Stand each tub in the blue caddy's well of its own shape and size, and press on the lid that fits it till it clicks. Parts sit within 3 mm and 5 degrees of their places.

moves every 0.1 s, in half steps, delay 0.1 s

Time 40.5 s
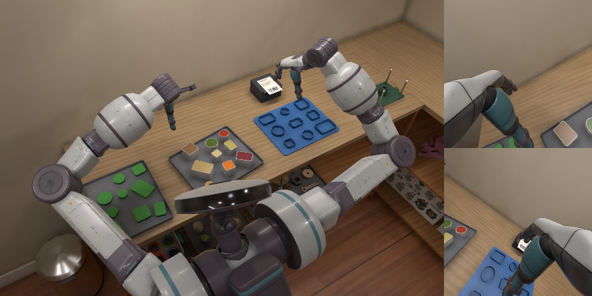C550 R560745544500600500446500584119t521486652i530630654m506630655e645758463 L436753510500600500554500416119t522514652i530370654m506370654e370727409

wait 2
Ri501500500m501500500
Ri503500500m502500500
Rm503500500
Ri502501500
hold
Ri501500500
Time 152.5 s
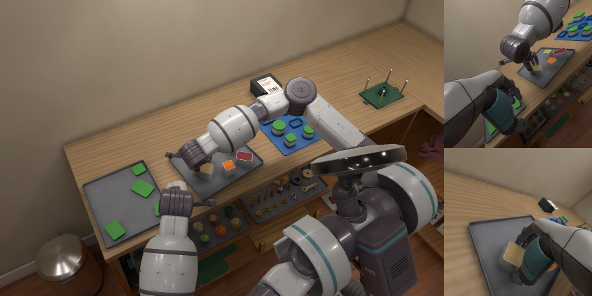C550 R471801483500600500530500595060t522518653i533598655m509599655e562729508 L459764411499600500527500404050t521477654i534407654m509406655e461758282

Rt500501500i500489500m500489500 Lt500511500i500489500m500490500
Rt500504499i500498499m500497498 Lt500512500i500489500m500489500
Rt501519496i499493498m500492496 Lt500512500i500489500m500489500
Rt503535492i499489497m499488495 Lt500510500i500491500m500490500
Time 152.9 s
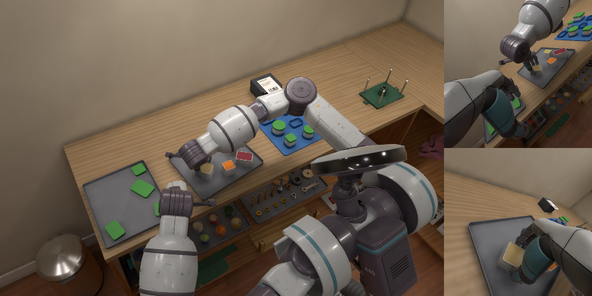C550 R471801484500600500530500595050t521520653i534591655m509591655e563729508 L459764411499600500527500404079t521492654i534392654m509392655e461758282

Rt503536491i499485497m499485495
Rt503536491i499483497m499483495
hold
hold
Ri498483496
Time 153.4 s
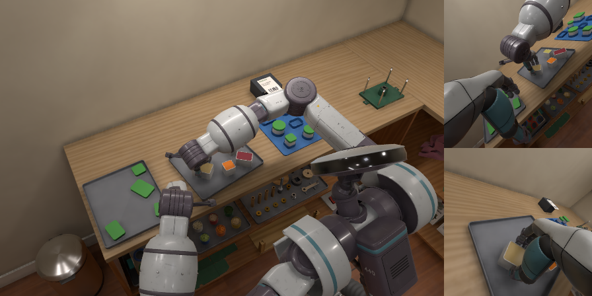C550 R470801483500600500530500595048t521524653i534592655m509592654e563729508 L459764411499600500527500404095t521500654i534385654m509384655e461758282

hold
R500498500
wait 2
R500488500
R500472500e504476495
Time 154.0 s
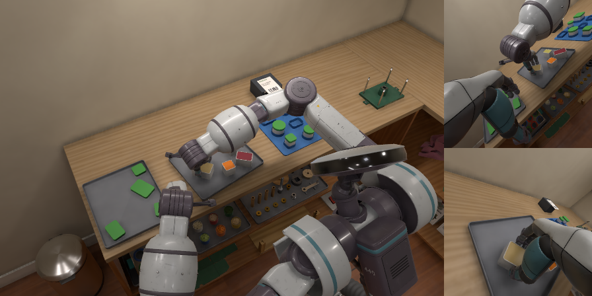C550 R471801483500600500530500595048t521524653i533592654m509592654e563729508 L459764411499600500527500404095t521500654i534385654m509384655e461758282

R503446501
R504418500500496500500
R520408509500492500500e535430499
R548416524500488500500e564414511
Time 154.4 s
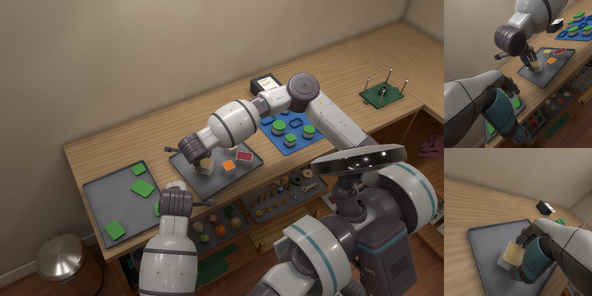C550 R471788483500600500528500596048t521524653i533592654m509592654e567718507 L459764411500600500527500404095t521500654i534385654m509384655e461758282

R578438533500486500500e590432533
R595462541500484500500e602462549
R600480545499484498500e608482554
R601492547499484498500e613492554
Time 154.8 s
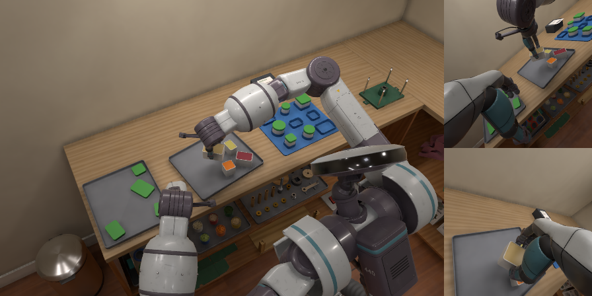C550 R488776491500600501517499598048t521524653i533592654m509592654e588708517 L459764411500600500527500404095t521500654i534385654m509384655e461758282

R602498544499484498500e618498551
R603498543499484498500e618502544
R603498543499486498500e622506539
R603498546500486500500e625510532
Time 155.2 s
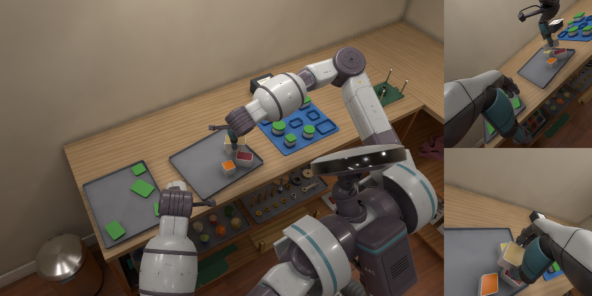C550 R510776501500600500505500600048t521524653i533592654m509592654e613709527 L459764411500600500527500404095t521500654i534385654m509384655e461758282

R603500546499484498500e630514526
R602498544499484498500e630534526
R602498544499484498500e633540519 L495502508500496500500
R600500545499484498500e636536508 L484506520500492500500
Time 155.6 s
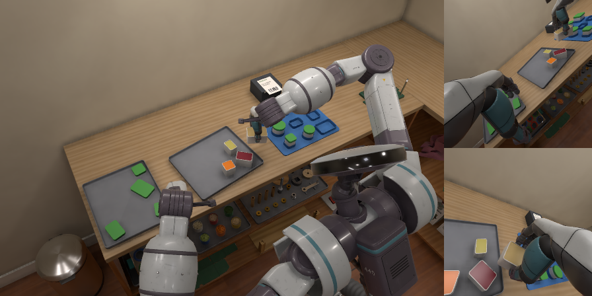C550 R532776511500600500493500600048t521524653i533592654m509592654e642715532 L459764411500600500527500404095t521500654i534385654m509384655e461758282

R600500545500484500500e642530495 L467512538500486500500
R602500544500484500500e645534486 L448518557500480500500
R603498546499486498500e645540479 L436524571498474501500
R601500547497486499500e642548469 L432528579498470501500
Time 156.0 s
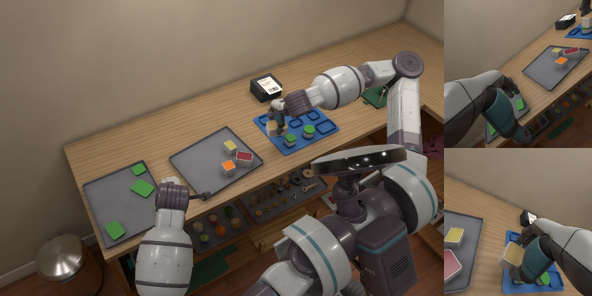C550 R554776521500600500481500598048t521524653i533592654m509592654e673722530 L451767421500600500539500408095t521500654i534385654m509384655e453756292

R600500545498484501500e636558461 L429530583501470502500
R602498544500484500500e632564454 L428532581501470502500
R602498544500484500500e625570447 L429534578499468503500
R602500544500484500500e616576440 L431538577499468503500
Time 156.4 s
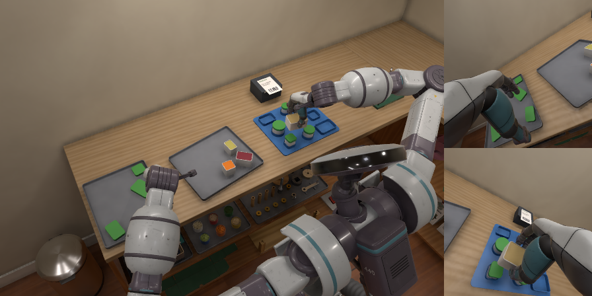C550 R576776531500600500470500595048t521524653i533592654m509592654e702736520 L435774438501600500558499419095t521500654i534385654m509384655e443754309

R603504546500486500500e614566430 L432542579499470503500
R603508546500486500500 L432544579500470504500
R598518542500484500500 L435552572500470504500
R590536537500484500500 L440560566501470502500
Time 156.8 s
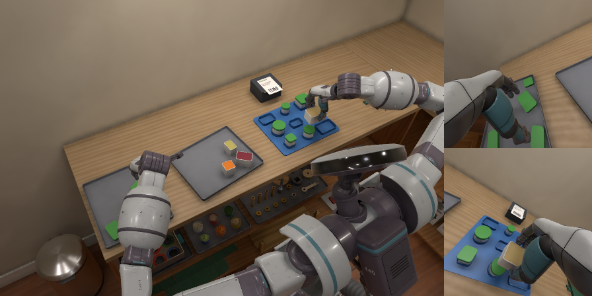C550 R598777541500600500459500591048t521524653i533592654m509592654e724749504 L421783455501600499575499434095t521500654i534385654m509384655e436755326

R570550531500488500500 L452564554501474502500e483510556
R541560519500494500500 L467566538500484504500e490506537
R519554507 L481554519500492504500
R506538501 L492540505
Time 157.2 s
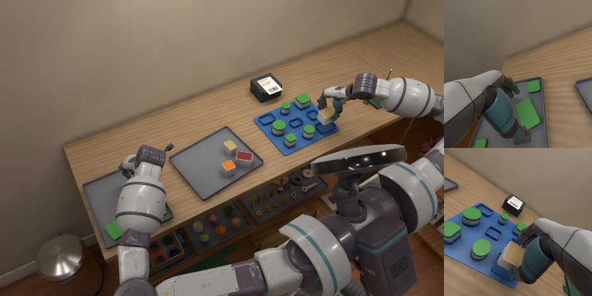C550 R610789546500600500452501588048t521524653i533592654m509592654e734756494 L412796465501600499584499446095t521500654i534385654m509384655e433757335

R502520499500500500500 L497522499
L499508498
R500500500
hold
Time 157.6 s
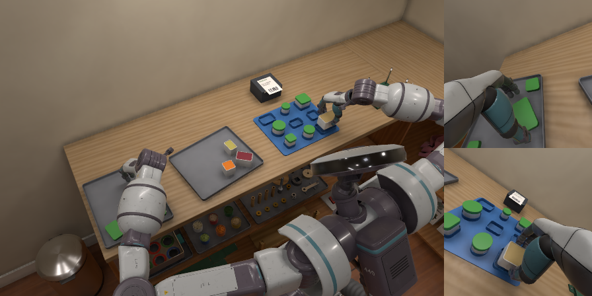C550 R611793547500600500452501588048t521524653i533592654m509592654e734756493 L411800465500600500585500447095t521500654i534385654m509384655e433758335

hold
R497508502 L500510496
R496520505 L500520493502502499500
R497526502 L500528496
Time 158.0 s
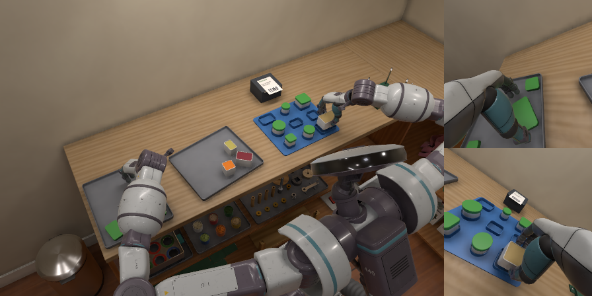C550 R610794547501600500452501588048t521524653i533592654m509592654e734756493 L411801465500600500585500447095t521500654i534385654m509384655e433758335

R500526500 L500528500
R500522500 L501524502
R500520500 L500518500
R500512500
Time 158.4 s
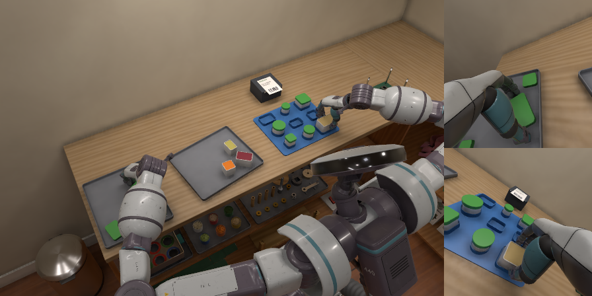C550 R610800547501600500452501588048t521524653i533592654m509592654e734757493 L411807465500600500584500446094t521500654i534385654m509385654e434760333

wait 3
Lm499500500
Rt502519496i499491498m500491498 Lt501499500i500504500m500504500
Rt499500500i500499500m500499500 Lt501495499i500508500m500507500
Rt500499500i500501500m500501500 Lt500492499i500510500m500510500
